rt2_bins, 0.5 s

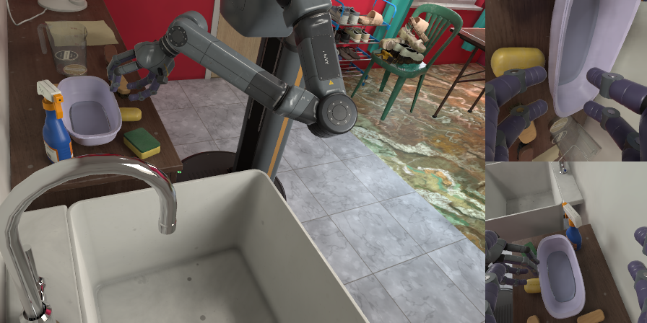R 620 23 406, 14 78 -61, 98 -21 -5, 151, tips 22 -87 176, 22 87 176, -22 87 176, -22 -87 176. L 492 122 129, 59 -28 -76, 80 12 58, 44, tips 22 32 176, 22 -32 176, -22 -32 176, -22 32 176. Camera 672 1078 699, -43 -64 -64, -89 42 18

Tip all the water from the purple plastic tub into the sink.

0 128 128 128 128 128 128 0 128 128 128 128 128 128 128 128 128 128 128 128 137 127 105 128 128 128 209 128 121 128 128 136 128 128 136 128 128 120 128
